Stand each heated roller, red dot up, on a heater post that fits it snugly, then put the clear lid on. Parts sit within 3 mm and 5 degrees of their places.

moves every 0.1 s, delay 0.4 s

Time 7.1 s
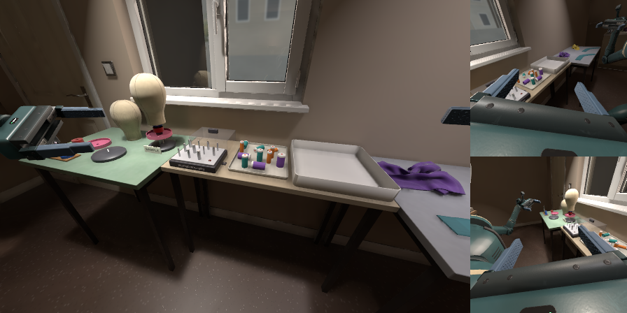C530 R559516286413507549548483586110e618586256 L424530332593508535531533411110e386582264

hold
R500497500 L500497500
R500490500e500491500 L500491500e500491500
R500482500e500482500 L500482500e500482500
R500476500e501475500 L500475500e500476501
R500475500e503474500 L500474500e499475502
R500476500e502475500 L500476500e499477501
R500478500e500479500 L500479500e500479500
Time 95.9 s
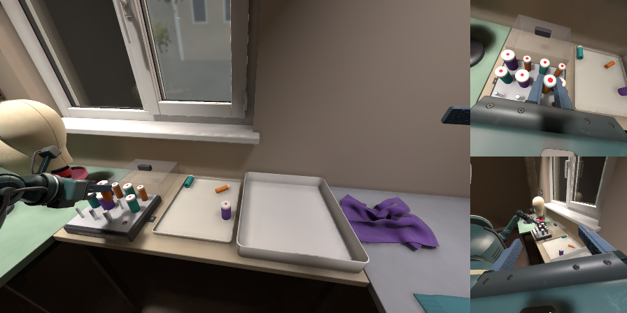C530 R559516286413507549548483586110e618586256 L398582343512564576599500485021e388597246

L500500501
L501501506
L502502512
L502505517
L501509519501500499500
L501513515
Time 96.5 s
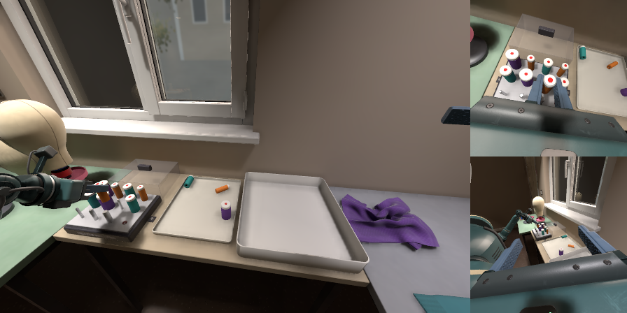C530 R559516286413507549548483586110e618586256 L397582343511565576599500486021e387596245

L501516509
L500516503
L500516501
L500517500
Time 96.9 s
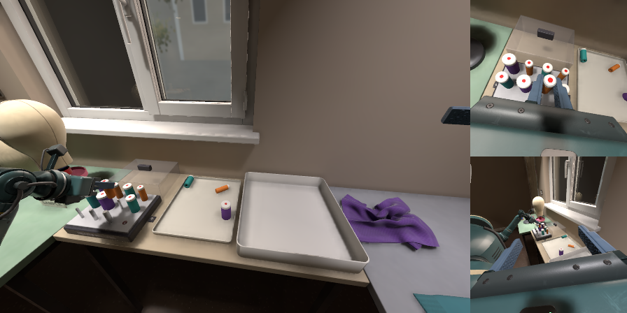C530 R559516286413507549548483586110e618586256 L397584349511564576599500486021e389596249

L500519500
L500522500e507509492
L500526500e508510492
L500525501e507509493
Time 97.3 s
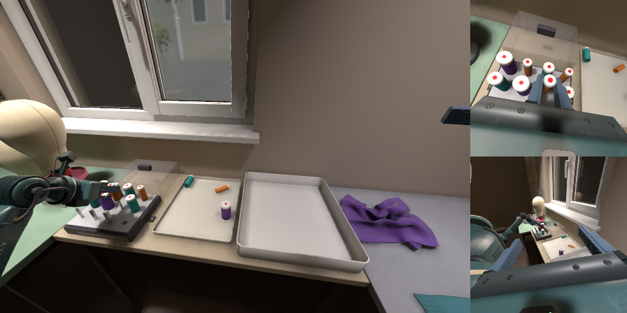C530 R559516286413507549548483586110e618586256 L398591351511564576599500486021e390598248

L500523502
L500517502
L501511502
L500508501
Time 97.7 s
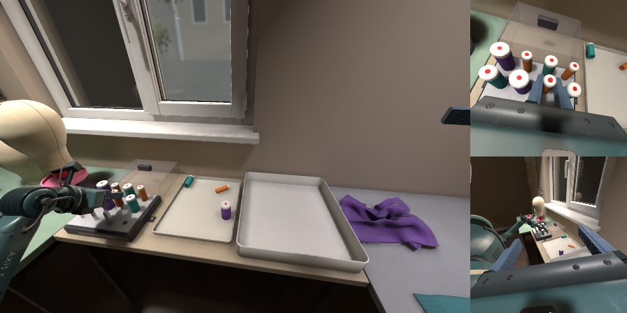C530 R559516286413507549548483586110e618586256 L397598351511563577599500485021e392602245

L500505500498500500510
L500503499498500500507
L500500500
hold
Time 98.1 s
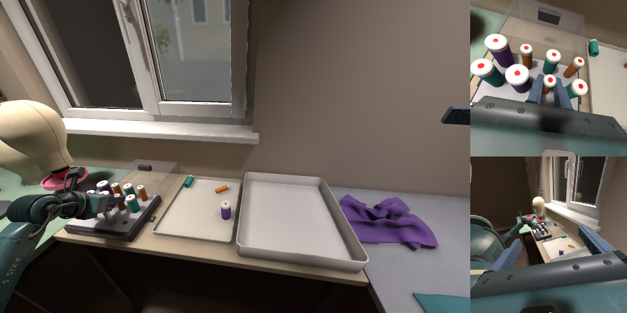C529 R559516286413507549548483586110e617586257 L397602352511563577599500485021e393603244

hold
L500499500
hold
hold
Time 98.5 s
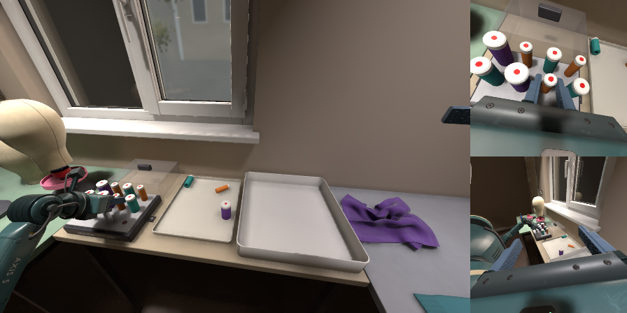C530 R559516286413507549548483586110e618586256 L397603351511564576599500486028e393603243

hold
L500495500
L500488500
L500475500
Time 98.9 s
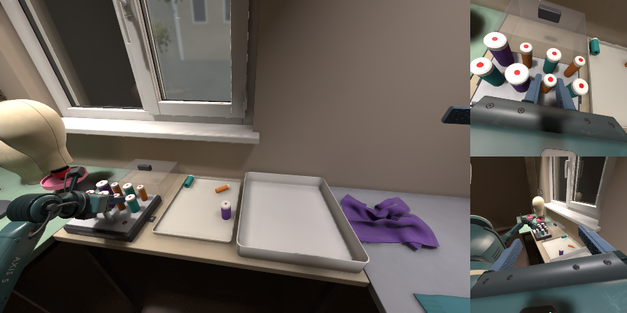C530 R559516286413507549548483586110e618586256 L397602351511564576599500486028e393603243

L500465500
L501468500
L505479501500501500512
L516490506500505500500e504498513
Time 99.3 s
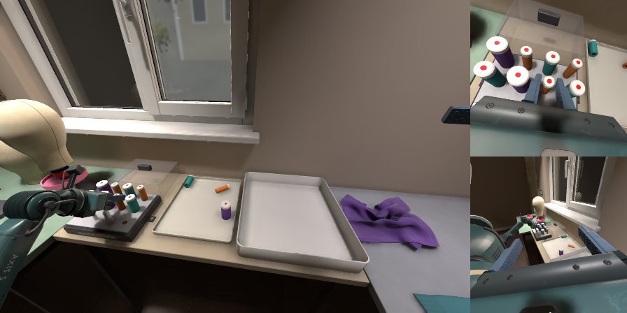C530 R559516286413507549548483586110e618586256 L398599351511564576599500485028e393602244

L528496511500509500500
L541500516500513500500
L549500519500515500500
L553500520500516500500e517499527
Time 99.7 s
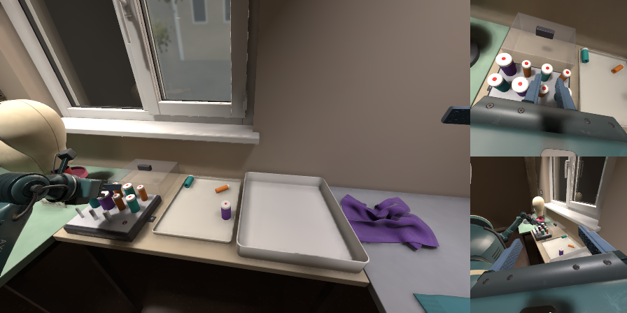C530 R559516286413507549548483586110e618586256 L399588352512564576599500485032e390597249

L554500519500516500500e520498528
L554500519500516500500e521497528
L553500519500516500500e521495527
L553502519500516500500e522494526
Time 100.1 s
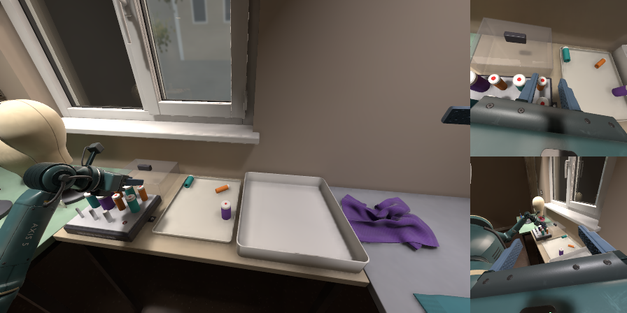C530 R559516286413507549548483586110e618586256 L416587358526564572594500466040e394597257

L552505518500516500500e524493525
L551510518500516500500e525495522
L550516517500515500500e526496520
L549520517501515500500e527496518
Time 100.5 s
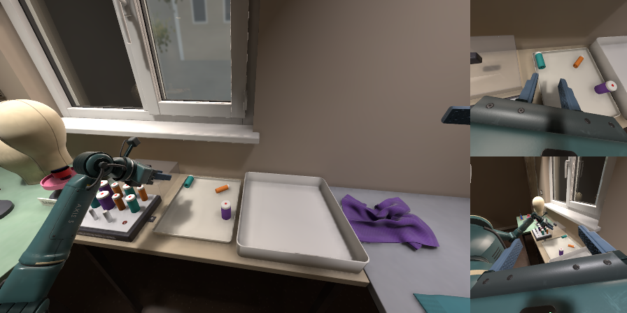C530 R559516286413507549548483586110e618586256 L439588366542564564584500446040e402595269

L548521517501515500500
L547522516500515499500
L544522515500513500500
L535522511500510500500
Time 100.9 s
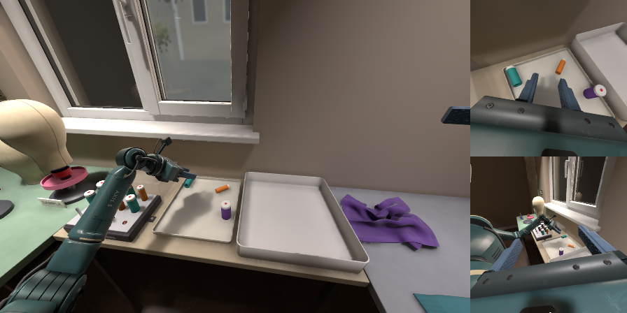C530 R559516286413507549548483586110e618586256 L460593373555565553570500428040e413593279

L523520507500507500500
L510515504
L503508502
hold
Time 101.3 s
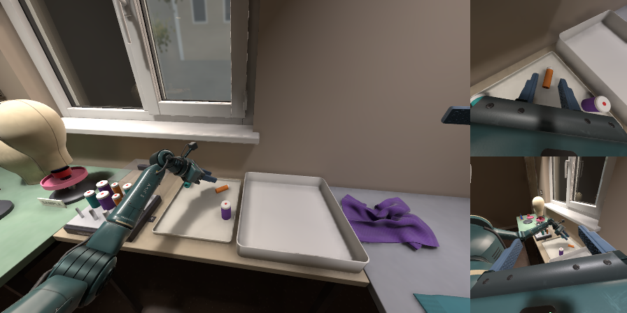C530 R559516286413507549548483586110e618586256 L479602380565564541554500416040e425589287

L500501500
hold
hold
L501502500
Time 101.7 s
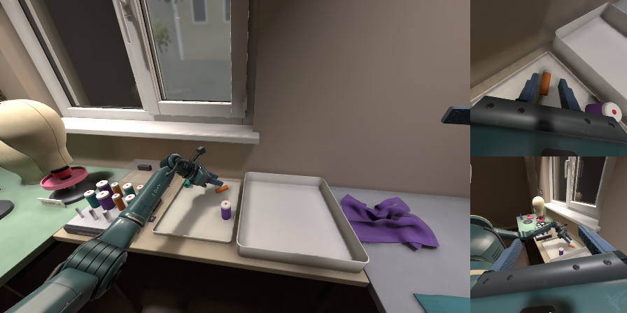C530 R559516286413507549548483586110e618586256 L483607381566564538550500413040e429587289

L502506501
L504515502
L505522503
L506526504
L506525504
L505518503
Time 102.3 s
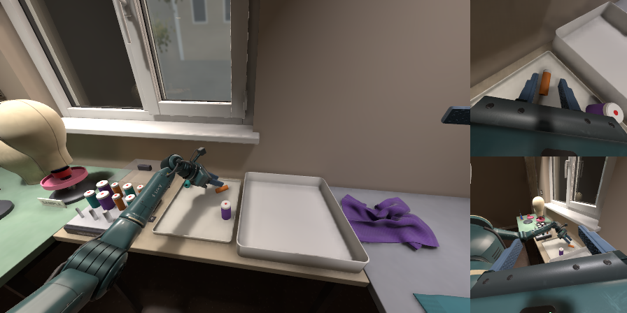C530 R559516286413507549548483586110e618586256 L483608382566564538550500413040e430587289

L503510502
hold
hold
L500500500500500500460
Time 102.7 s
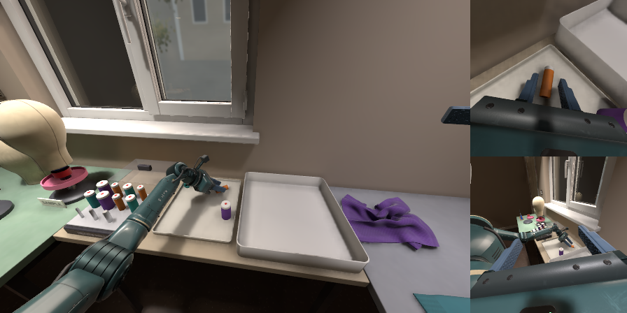C530 R559516286413507549548483586110e618586256 L486618383567564538550500413040e433588289

hold
hold
hold
hold
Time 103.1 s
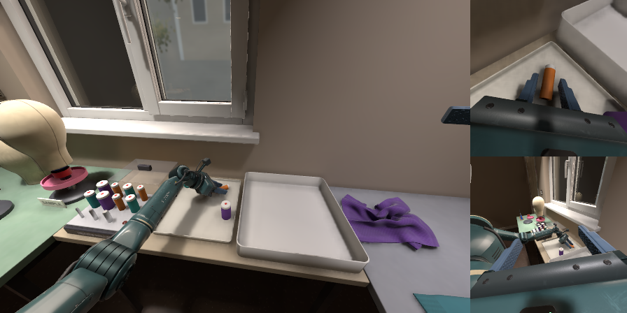C530 R559516286413507549548483586110e618586256 L487620384566564538550500413040e434588289

hold
hold
hold
L499497496
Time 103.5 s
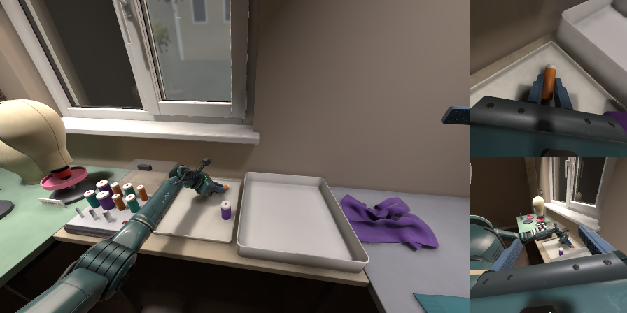C530 R559516286413507549548483586110e618586256 L487620384566564538550500413021e434588289

L497493490e495510492
L492488478
L489486467
L487493460
L488502460
L491506471
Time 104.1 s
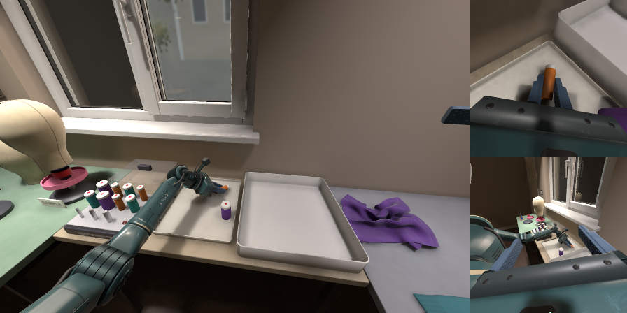C530 R559516286413507549548483586110e618586256 L486618381566564538550500413021e433590288

L495506483
L498507493
L500509498
L500510500
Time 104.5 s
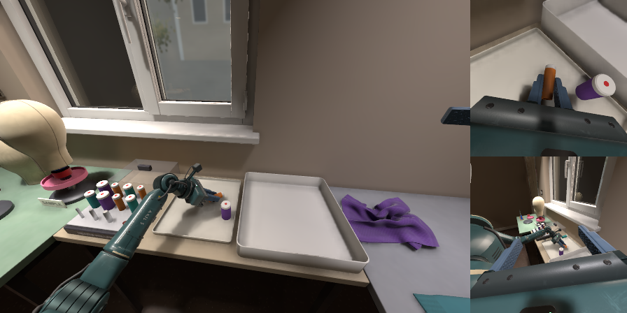C530 R559516286413507549548483586110e618586256 L481617365566564539550500414021e423600276

L500509500
L500506500
hold
hold
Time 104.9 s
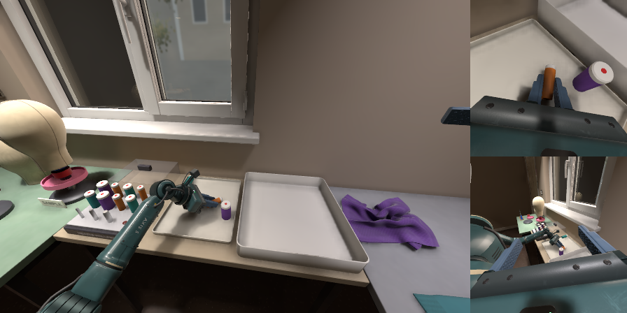C530 R559516286413507549548483586110e618586256 L480620362567564538550500413021e421603272

L500503500500500500511
L500501500e503502500
hold
hold
hold
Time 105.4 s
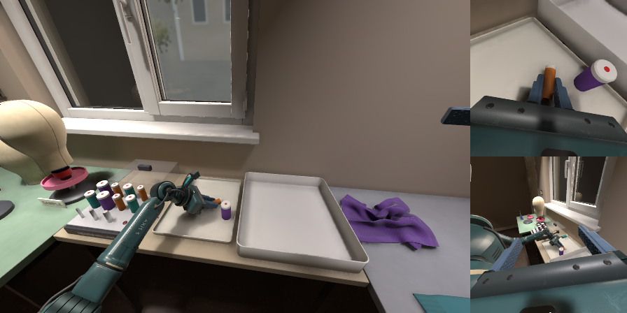C529 R559516286413507549548483586110e618586256 L480620363567564538550500413021e421603272

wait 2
L500497500499500501500
L500492500499500502500
L500483500497500507500
L501477499493500512500
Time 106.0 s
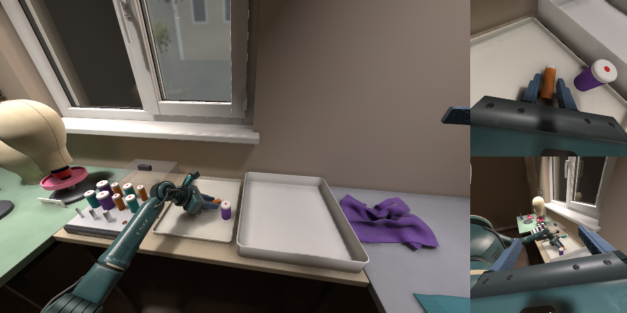C530 R559516286413507549548483586110e618586256 L480620362567564538550500413032e422603272

L502473500491500515500
L503477499490500516500
L503486499490500517500
L502495499490500517508
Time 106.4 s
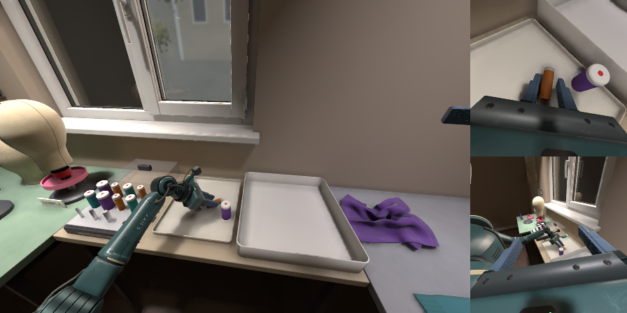C530 R559516286413507549548483586110e618586256 L480616362562569536550500413032e421601274

L503500499490500517500
L502501499490500517500e522477519
L503501499490500517500
L503501498490500517500
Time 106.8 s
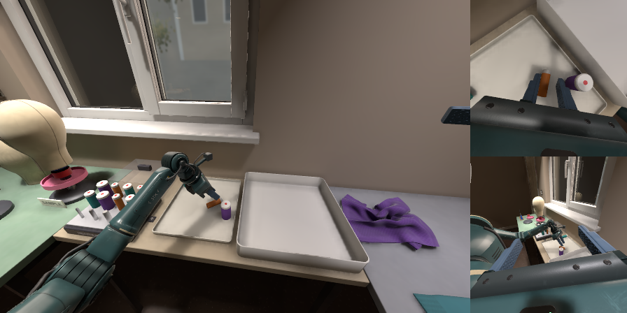C530 R559516286413507549548483586110e618586256 L481608362544586525550500413033e424590285

L502501499490500517500
L502501499491500516500e522470514
L501500499494500511500
L500499499496500507500
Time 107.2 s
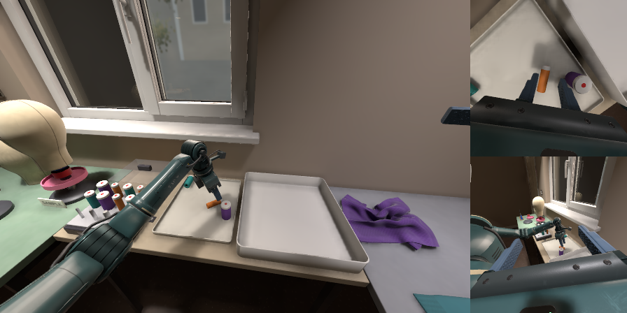C530 R559516286413507549548483586110e618586256 L482609362521597512550500413040e432581293

hold
hold
hold
L500503501
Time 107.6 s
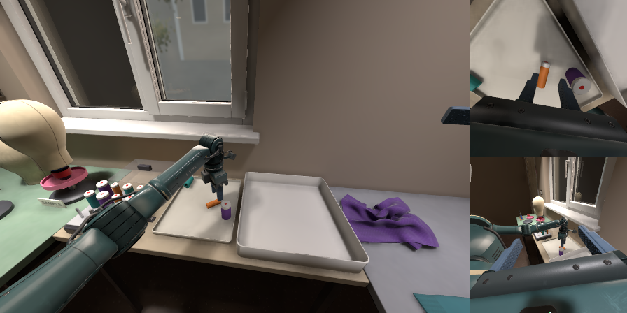C530 R559516286413507549548483586110e618586256 L482609361502600501550500414040e441569299

L500506501
L500514503
L500521505
L500525506
L499524506
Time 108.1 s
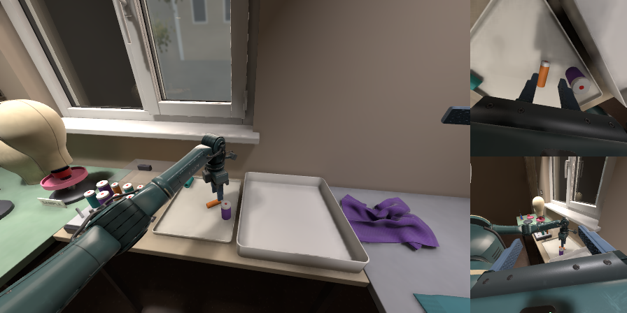C530 R559516286413507549548483586110e618586256 L482609361500600500550500413040e443568299

L499518504
L500510502
L501503501
hold
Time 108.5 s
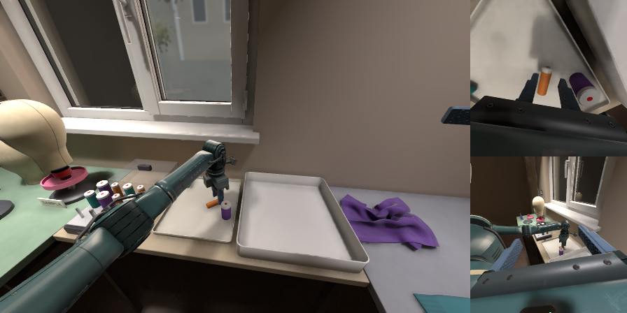C530 R559516286413507549548483586110e618586256 L482617363500600500550500413040e444569299

hold
L500500500500500500460
hold
hold
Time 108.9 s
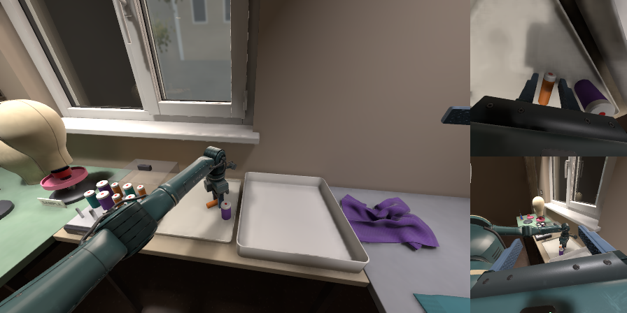C530 R559516286413507549548483586110e618586256 L482622364500600500550500413040e446570298

hold
hold
hold
hold
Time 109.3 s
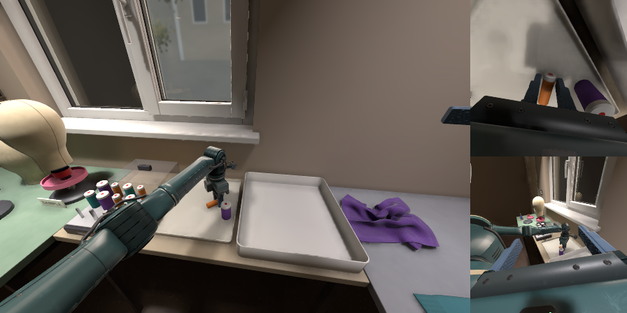C530 R559516286413507549548483586110e618586256 L482622364500600500550500413025e446570298

hold
L500495501501500499500
L500487501504499497500
L497472500508496495500
L492459499510494493500
L482454496511493492500e462510493
L474455493511494492500e460511490
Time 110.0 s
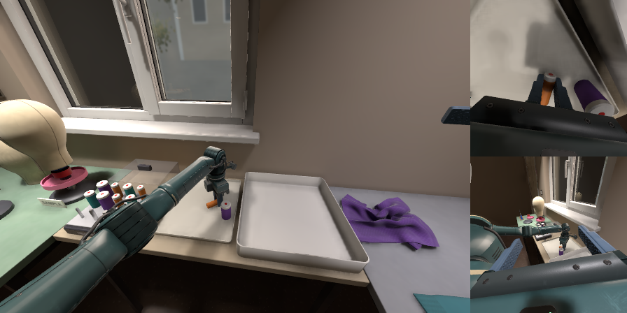C530 R559516286413507549548483586110e618586256 L483621364501600500550500413021e446570298

L468457491511494492500e455505489
L466458490511494493500e453497488
L463463489512494492500
L460470488513494491500
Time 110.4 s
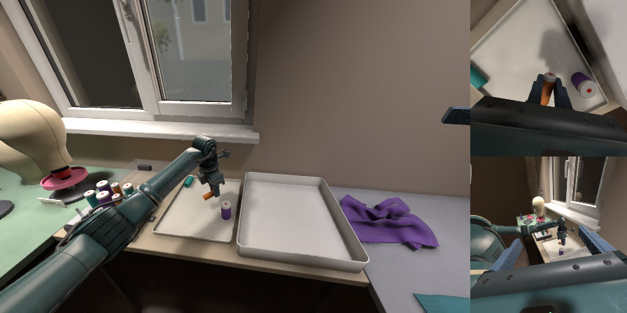C530 R559516286413507549548483586110e618586256 L479606364509599514556507418021e433573297

L456482487513493491500
L454491487514492491500
L454497487514492490500
L453498486514492490500e463520450
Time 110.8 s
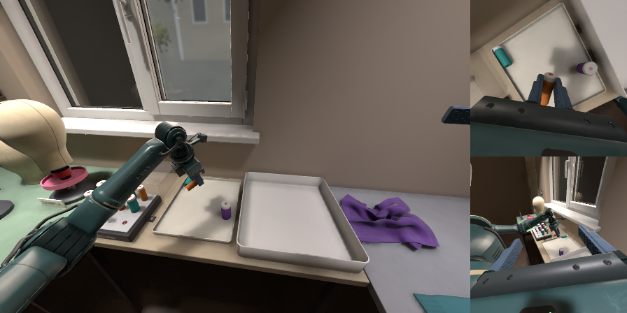C530 R559516286413507549548483586110e618586256 L465589360518593532564514425021e414574291

L453497486514492490500e467517447
L453497486515493491500e470513444
L453497486515493491500e474509441
L452498486515492491500e479507440
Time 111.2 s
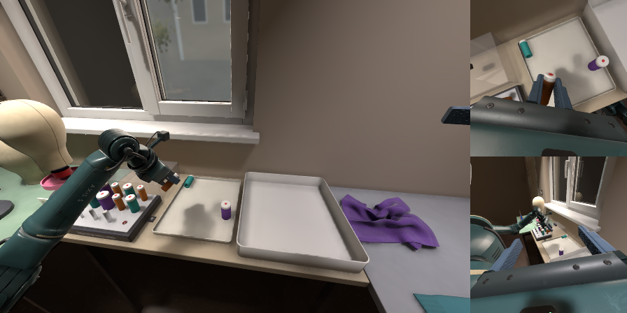C530 R559516286413507549548483586110e618586256 L446584354526582552574518435021e395581276

L452498486514492490500e485506441
L452499485514492490500e493508444
L452499485515492490500
L452499485515492491500
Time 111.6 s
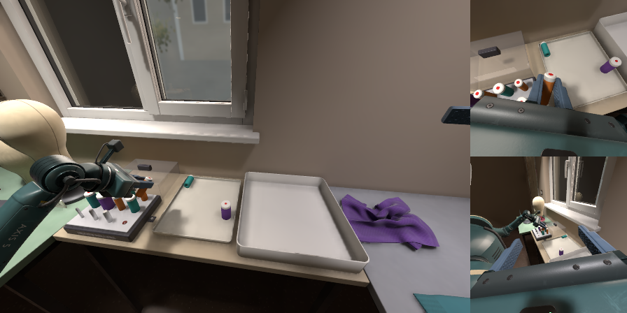C530 R559516286413507549548483586110e618586256 L427583348530565570583519448021e383587253

L451500485514492491500
L450500484514492490500
L450500483515492490500
L451500483515492490500e526524484
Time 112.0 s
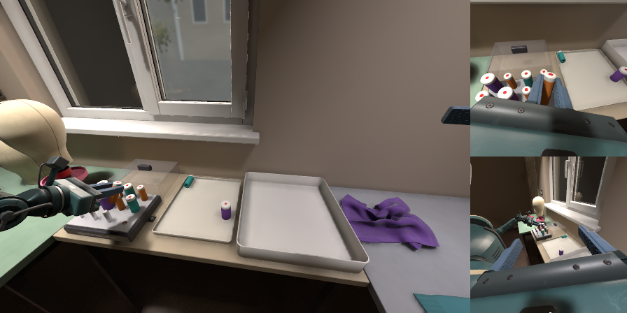C530 R559516286413507549548483586110e618586256 L407582342529544585591516461021e379590229

L453500484514492491500e526523493
L457500486512493492500e524520500
L469500490509495494500e516513503
L482500494506497496500
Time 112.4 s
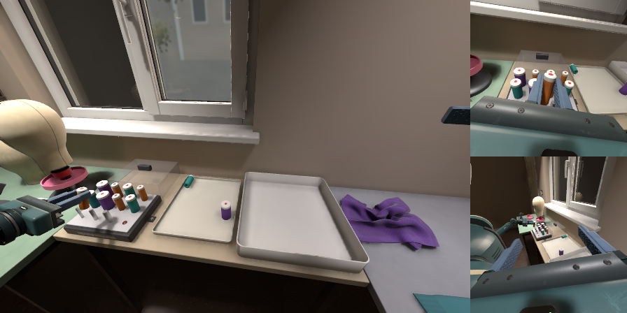C530 R559516286413507549548483586110e618586256 L387581336524521595596509474021e386597215

L493500497
hold
hold
hold
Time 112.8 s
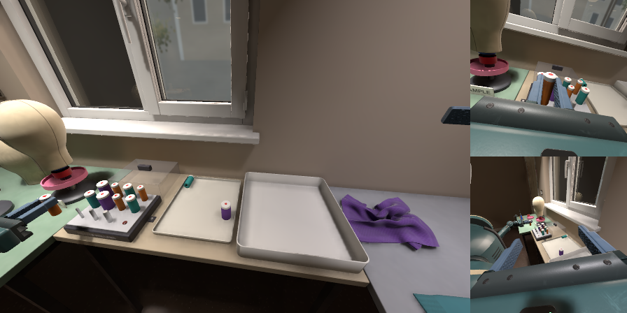C530 R559516286413507549548483586110e618586256 L370581330516502599599501484021e395605214

hold
hold
L500500501
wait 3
L502500509
